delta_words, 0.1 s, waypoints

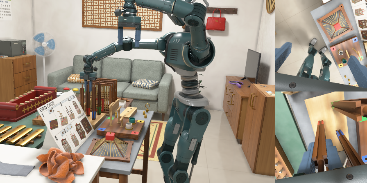R -319 461 1858, 0 100 0, 98 0 -20, 20. L -38 92 1301, 0 100 0, -66 0 75, 110. Base. Camera 689, 1 24 97, 100 -5 0

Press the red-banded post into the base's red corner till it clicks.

R right 7 up 81 tipaway 0 close 20 L right 0 cw 1 B500500500
